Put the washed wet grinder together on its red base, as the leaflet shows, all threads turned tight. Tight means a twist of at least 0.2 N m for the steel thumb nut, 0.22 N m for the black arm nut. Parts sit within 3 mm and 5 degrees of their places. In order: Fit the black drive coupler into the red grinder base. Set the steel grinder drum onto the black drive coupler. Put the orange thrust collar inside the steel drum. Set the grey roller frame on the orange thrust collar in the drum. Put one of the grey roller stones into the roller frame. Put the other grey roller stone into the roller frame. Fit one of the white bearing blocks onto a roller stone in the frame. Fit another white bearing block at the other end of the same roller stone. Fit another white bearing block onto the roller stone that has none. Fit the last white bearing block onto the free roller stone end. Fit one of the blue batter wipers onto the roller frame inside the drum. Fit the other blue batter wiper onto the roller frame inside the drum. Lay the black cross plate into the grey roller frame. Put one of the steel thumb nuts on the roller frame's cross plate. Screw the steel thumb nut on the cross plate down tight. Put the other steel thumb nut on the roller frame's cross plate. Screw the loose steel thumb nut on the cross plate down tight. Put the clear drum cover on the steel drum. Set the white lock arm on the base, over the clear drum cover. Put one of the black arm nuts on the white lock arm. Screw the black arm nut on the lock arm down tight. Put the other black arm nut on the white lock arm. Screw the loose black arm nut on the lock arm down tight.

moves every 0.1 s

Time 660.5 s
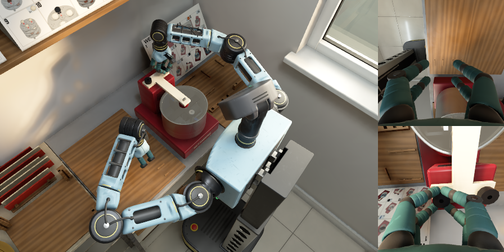C558 R467758487500600500426500432000t519491628i519507628m481513629r481487630e542714475 L451761375500600500428500569043t519530631i519471631m481471631r481529631e440716301

R502499502500574500500
R502499502500574500500
R502499502500574500500e499495497
R503499502500574500500
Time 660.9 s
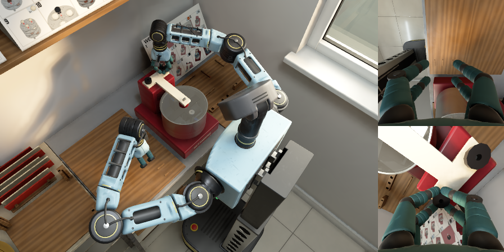C558 R466758487501600500401501513000t519491628i519507628m481513629r481487630e542713475 L451761375500600500428500569043t519530631i519471631m481471631r481529631e440717301

R503498502500574501500
R503499503500574501500
R504498502500574500500
R504498502500574500500e499496498
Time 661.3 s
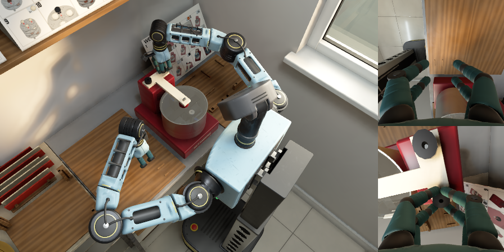C558 R466758487500600500455500590000t519491628i519507628m481513629r481487630e542712475 L451761375500600500428500569043t519530631i519471631m481471631r481529631e440717301

R504499502500574500500e499495498
R505498502500574500500e500495498
R505498501500574500500i500493497e499496498
R505498501500574500500m500486494e499498499
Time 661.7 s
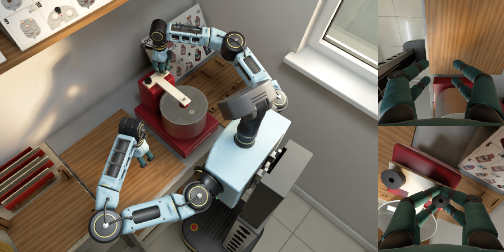C558 R466759488500600499540501592000t519491628i519506628m481512629r481486630e542711474 L451761376500600500428500569043t519530631i519471631m481471631r481529631e440717301

R505498500500574500500i500494497e499497499
R505498500501574500500e498496498
R504498500500565500500t500502499i500497498m500493497r500509496e498496497
R504498500500549500500t500501500i500501500m500501500r500501500
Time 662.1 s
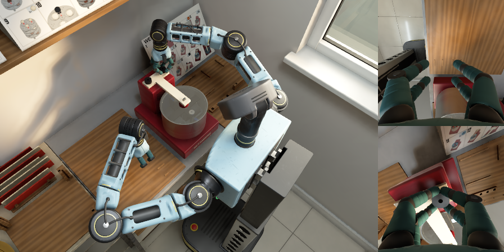C558 R466759488500600500594500533000t519490628i519506627m481512629r481485630e543709474 L451761376500600500428500569043t519530631i519471631m481471631r481529631e440717301

R504498500500518500500t500498500i500502500m500503500r500498500
R503499499500478500500t500496500i500504500m500504500r500497500
R503499499500447500500t500492501i500511502m500507501r500495500
R502499499500430500500t500489502i500515503m500509502r500495500e497504499
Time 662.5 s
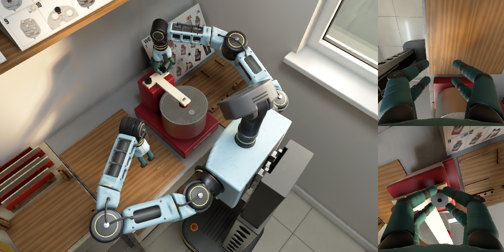C558 R467758488500600499589500546008t519486628i519511628m481516629r481480631e543710474 L451761376500600500428500569043t519530631i519471631m481471631r481529631e440717301

R502500499501425500500t499489503i500515503m500506502r500496500
R501499499501424500500t499491502i500507502m500503501r500498500
R501500499500424500500t500498501
R501500500500424500500t500502500e497505500
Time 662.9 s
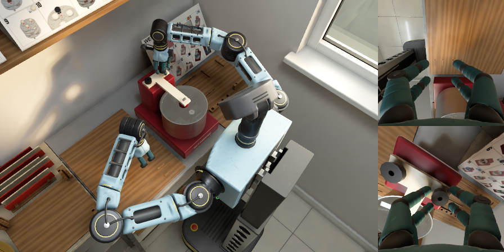C558 R467758488500600500509500600031t519475631i519523631m481522631r481477631e542711475 L451761376500600500428500569043t519530631i519471631m481471631r481529631e440717301

R501500500500424500500
R502499500500425501500e498500500
R502499499500425500500
R502499499500425500500
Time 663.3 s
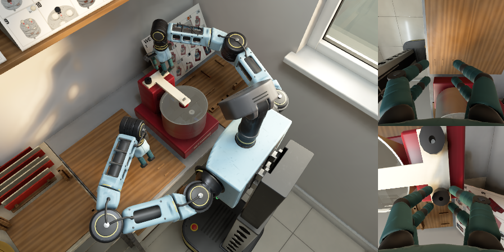C558 R467758488500600500428500570029t519478631i519523631m481522631r481477631e542712475 L451761376500600500428500569043t519530631i519471631m481471631r481529631e440717301

R501499499500424500500
R501500500500424500500e497503499
R502500500500424500500
R502500500500425500500
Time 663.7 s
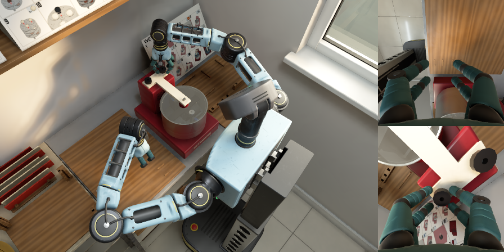C558 R467758488500600500401500487029t519478631i519523631m481522631r481477631e542713475 L451761376500600500428500569043t519530631i519471631m481471631r481529631e440717301

R502500499500425500500
R501499500500425500500e497502498
R501499499500424500500
R501499499500424500500
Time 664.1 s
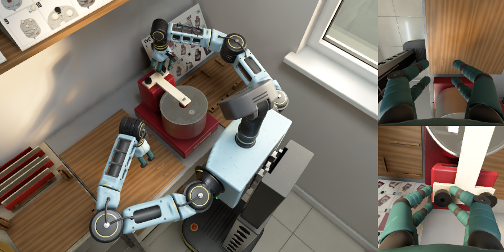C558 R467758488500600499447500415029t519478631i519523631m481522631r481477631e542714475 L451761376500600500428500569043t519530631i519471631m481471631r481529631e440717301

R501500499500424500500t500505500i500495500m500496500r500505500e498500498
R502500500501425500500
R502499500501425501500t500505500i500495500m500495500r500505500
R502499499500425501500t500505500i500495500m500495500r500505500
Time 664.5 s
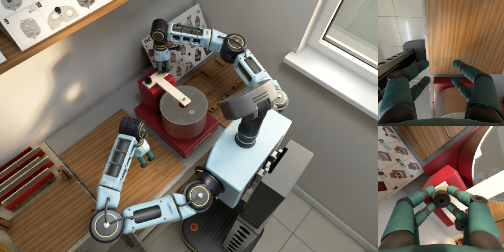C558 R467758488500600500533500406018t519483631i519518631m481518631r481482631e542714475 L451761376500600500428500569043t519530631i519471631m481471631r481529631e440717301

R501500499500424500500t500505500i500495500m500501500r500505500
R502500500500424500500t500501499i500498499m500499499r500502499e497502499
R502500500501437500500t500503498i500493497m500492497r500507497
R502499500500462500500t500507497i500488495m500485495r500513495
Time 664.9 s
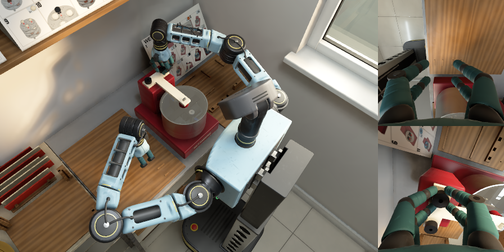C558 R467758488500600500592500460008t519487630i519512630m481515630r481484631e542715475 L451761376500600500428500569043t519530631i519471631m481471631r481529631e440716301

R502499499500484500500t500510496i500484493m500482493r500519492
hold
R502499499500499501500t500504498i500494497m500486494r500517493
Rt500501500i500499500m500491496r500513495
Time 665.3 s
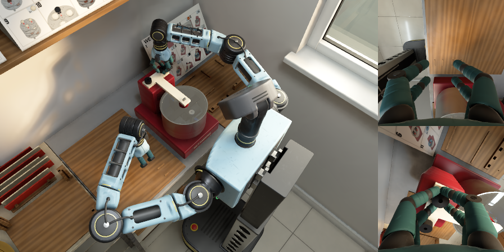C558 R467758488500600499595500467000t519491628i519506628m481513630r481485631e542716475 L451761376500600500428500569043t519530631i519471631m481471631r481529631e440716301

Ri500500499
Rr500512495
R502499500500504500500t500503499i500497499m500488495r500515494
R502499499500524500500t500504498i500495498m500486494r500516493
R502499499500548500500t500503499i500497499m500488495r500514494
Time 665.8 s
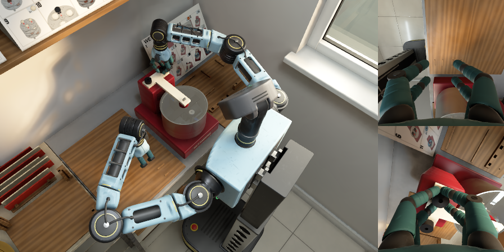C558 R467758488500600499592500461000t519491629i519506627m481513630r481485630e542716476 L451761376500600500428500569043t519530631i519471631m481471631r481529631e440716301

R502499499500565500500t500500499i500501500m500491496r500511495e498497498
R502499500500572500500t500501499i500499500m500489496r500512495
R502499500500573500500t500503499i500497499m500487495r500514494
R502499500500574499500t500505498i500494497m500484492r500517492
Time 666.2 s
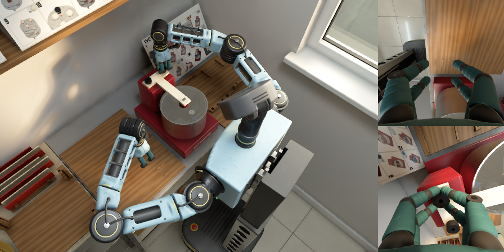C558 R467758488500600500536500407000t519491628i519507628m481514630r481486630e542715475 L451761375500600500428500569043t519530631i519471631m481471631r481529631e440717301

R502499500500574500500i500493497m500483492e497498499
R502499500500574500500
R502499501500574500500e499495498
R502499501500574500500
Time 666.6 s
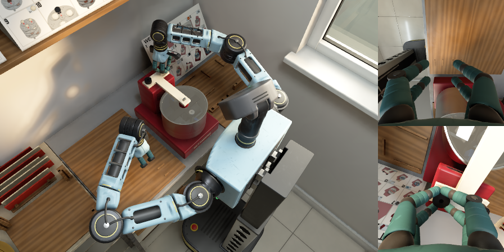C558 R467759487500600500452500412000t519492628i519507628m481513630r481486630e542715475 L451761375500600500428500569043t519530631i519471631m481471631r481529631e440717301

R502499501500574500500
R502499502500574500500t499503499
R502499502500574500500e498497498
R502499502500574500500
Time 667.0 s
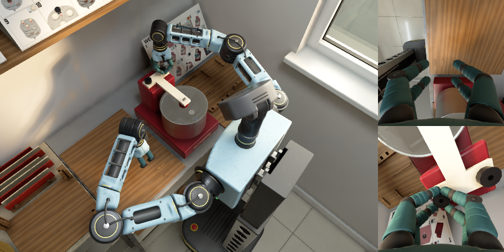C558 R467759487501600500402500480000t519492628i519507628m481513630r481487630e542714475 L451761375500600500428500569043t519530631i519471631m481471631r481529631e440717301

R502499502500574501500r500515493
R503499503500574501500i500494497e500496499
R503499503500574500500i500495498
R504499503500574500500
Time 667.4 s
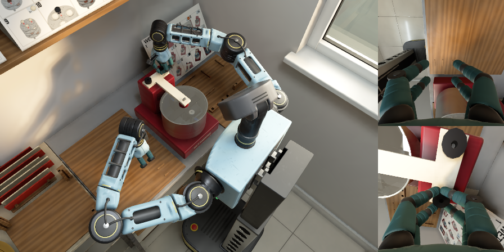C558 R466759487500600500422500562000t519492628i519506628m481513629r481487630e542713475 L451761375500600500428500569043t519530631i519471631m481471631r481529631e440717301

R504499502500574500500m500484493
R504499502500574500500i500496498m500485493e499495498
R505499502500574500500
R505499501500574500500
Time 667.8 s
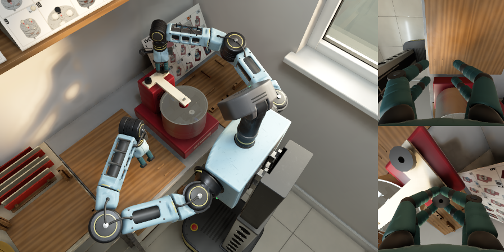C558 R466759487500600499498501600000t519491628i519506628m481513629r481486630e542711475 L451761376500600500428500569043t519530631i519471631m481471631r481529631e440717301

R505499501500574500500
R505499501500574500500e498496498
R505499500500574500500e497495498
R504499500500571499500t500503499i500497499m500489495r500512495e497495496
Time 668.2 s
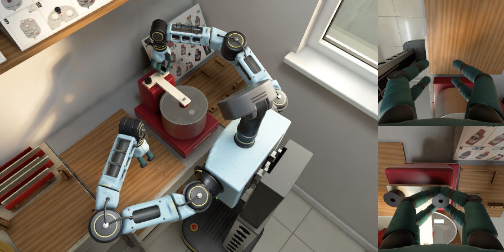C558 R466759488500600500575500566000t519491628i519506627m481512629r481486630e543710474 L451761376500600500428500569043t519530631i519471631m481471631r481529631e440717301

R504499500500558500500t500501500i500499500m500496499r500504499
R504499500500536500500t500499500i500501500m500501500r500499500
R504499499500497500500t500497500i500504500m500503500r500498500
R503499499500461500500t500495500i500506501m500505500r500496500
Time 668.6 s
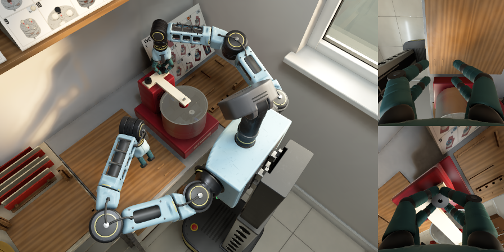C558 R466759488499600500598501521000t519490629i519506627m481513630r481483631e543709474 L451761376500600500428500569043t519530631i519471631m481471631r481529631e440717301

R503499499500436500500t500490501i500514502m500510501r500494500
R502499499500426500500t500488502i500517503m500511501r500494500e497504499
R502499499500424500500t499488502i500513503m500505501r500496500
R501500499500424500500t499494501i500505502r500499500
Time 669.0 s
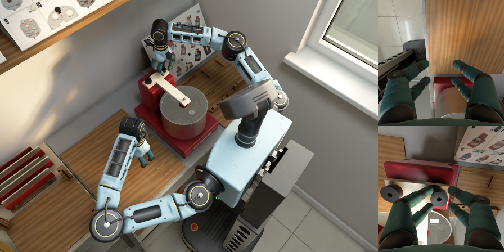C558 R467758488500600500551500586028t519477631i519522630m481523630r481476631e543711475 L451761376500600500428500569043t519530631i519471631m481471631r481529631e440717301

R501500499500425500500t500500501r500501500e497504499
R501500500500425500500
R501499500500424501500
R502499500500424501500t500501500e498503500
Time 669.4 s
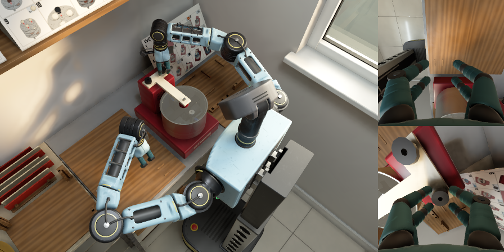C558 R467758488500600500466500594029t519477632i519522631m481523631r481477631e542712475 L451761376500600500428500569043t519530631i519471631m481471631r481529631e440717301

R502500499500424500500
R502500499500425500500
R501500499500425500500e497503499
R501500500500425500500
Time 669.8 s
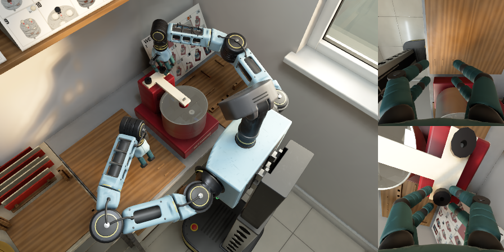C558 R467759488500600500405500532029t519477631i519522631m481523631r481477631e542713475 L451761376500600500428500569043t519530631i519471631m481471631r481529631e440717301

R501499500500424500500
R502499500500424500500e498502499
R502499499500424500500
R502500499500425500500
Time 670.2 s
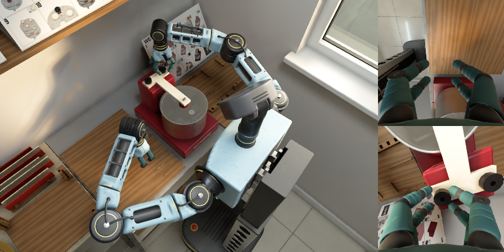C558 R467758488500600500416500446029t519477631i519522631m481523631r481477631e542714475 L451761376500600500428500569043t519530631i519471631m481471631r481529631e440717301

R501500499500425500500
R501500499500425501500t500505500i500495500m500496501r500504501e498500499
R501499500500424501500r500504501
R502499500500424501500t500506500i500495500m500495500r500505500
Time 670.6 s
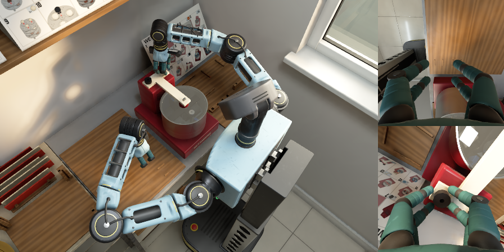C558 R467759488500600499489499401022t519481631i519519631m481521631r481480632e542714475 L451761376500600500428500569043t519530631i519471631m481471631r481529631e440717301

R502499499500424500500t500506500i500495500m500494500r500506500
R502500499501425500500i500495500m500494500r500506500e498501499
R501500500501425500500t500502499i500497499m500497499r500504499
R502499500501429501500t500504498i500493497m500492497r500509497
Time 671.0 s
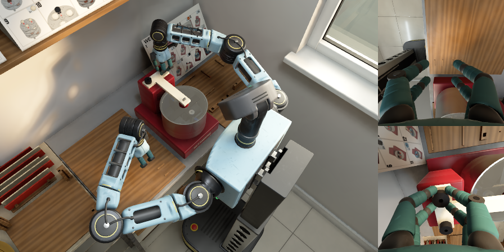C558 R466759488500600500571500429012t519486631i519514631m481515631r481484632e542715475 L451761376500600500428500569043t519530631i519471631m481471631r481529631e440717301

R503499500500449500500t500501500i500499500m500497500r500504499
R503499500500473500500t500502500i500497500m500496499r500504499
Rt500505498i500493498m500491497r500509497
Rt500509496i500489495m500487494r500514494
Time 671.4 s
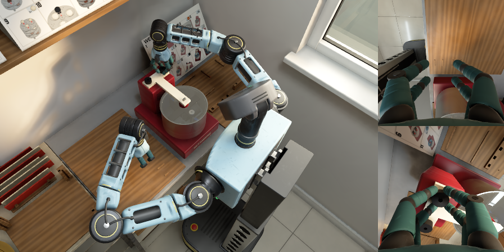C558 R467759487500600500594499467007t519487631i519511630m481513631r481486631e542716475 L451761376500600500428500569043t519530631i519471631m481471631r481529631e440717301

Rt500506498i500492497m500490496r500511496
R502499501t499504499i500495498m500493497r500508497
Rt499502500i500497499m500494498r500507498
Rt499501499i500498499m500495498r500506498
Ri500499499m500496498r500504498
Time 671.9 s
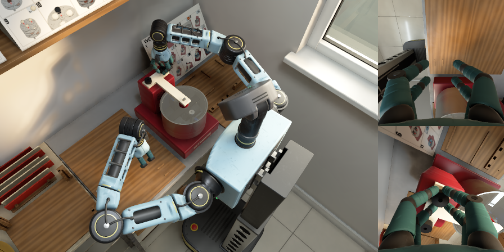C558 R467759487500600500595500467005t519489630i519510630m481513631r481487631e541716475 L451761375500600500428500569043t519530631i519471631m481471631r481529631e440717301

R502499501500512501500t500507497i500490495m500487494r500514494
R502499501500533500500t500516492i500476486m500473485r500527485
R503499501500552500500t500524485i500466475m500462473r500538473e499497499
R503499501500563500500t499522486i500466475m500464474r500537473
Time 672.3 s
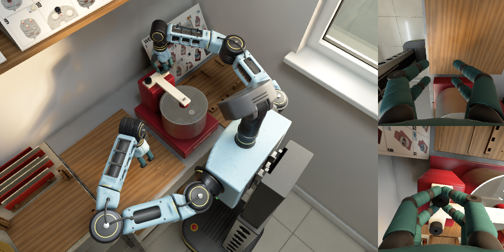C558 R466759487500600500581499442000t520494627i519507628m481509629r481490630e542716475 L451761375500600500428500569043t519530631i519471631m481471631r481529631e440717301

R503498501500567500500
R503498501500568500500t498518489i500468476
R503498502500568500500e498498499
R503498502500568500500
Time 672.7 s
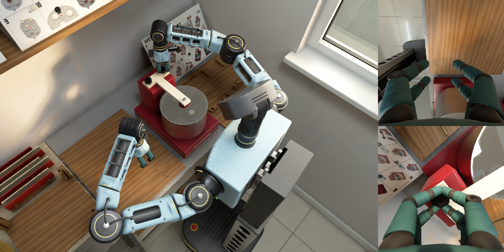C558 R466759487500600500507500400000t520496627i519506628m481508629r481491629e542716476 L451761375500600500428500569043t519530631i519471631m481471631r481529631e440717301

R503498502500568500500
R503498502500568500500e498497498
R503498502500568500500
R503498502500569499500
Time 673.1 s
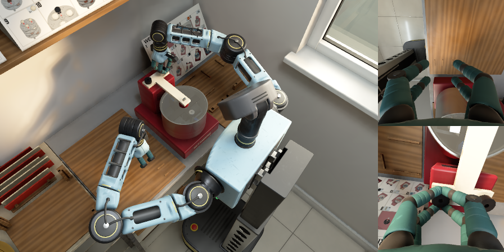C558 R466759487500600500435500424000t520496627i519506628m481508629r481491629e542715475 L451761375500600500428500569043t519530631i519471631m481471631r481529631e440717301

R503498502500569500500e498497498
R504498502500568500500
R504498502500568500500
R504498502499568500500e498496498
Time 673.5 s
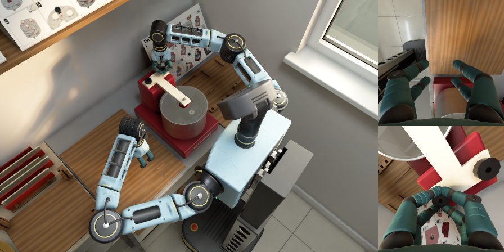C558 R466759487500600500400500494000t520496627i519506628m481508629r481491629e542714475 L451761375500600500428500569043t519530631i519471631m481471631r481529631e440717301

R504498501499568500500e498495498
R504498501500568500500e499496498
R504498501500568500500e499497498
R504498501500568500500e499497498
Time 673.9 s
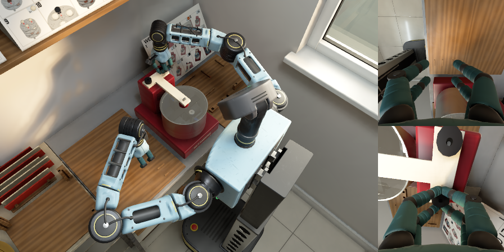C558 R466759488500600500425500566000t520496627i519506628m481508629r481491629e542713475 L451761376500600500428500569043t519530631i519471631m481471631r481529631e440717301

R504498501500556500500
R504498501500535500500
hold
hold
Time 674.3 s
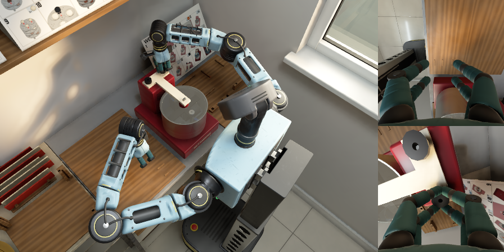C558 R466759488501600500456500590000t520496627i519506628m481507628r481491629e542712475 L451761375500600500428500569043t519530631i519471631m481471631r481529631e440717301

R504498500500502501500
hold
hold
hold
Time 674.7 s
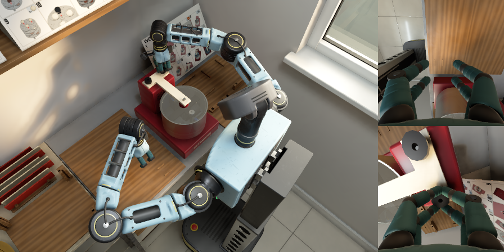C558 R466759488500600500457500590000t520496627i519506628m481507628r481491629e542712475 L451761376500600500428500569043t519530631i519471631m481471631r481529631e440717301

R504498500500522500500
R504498500500544500500
R504498500500561500500
R504498500500563500500e498495497
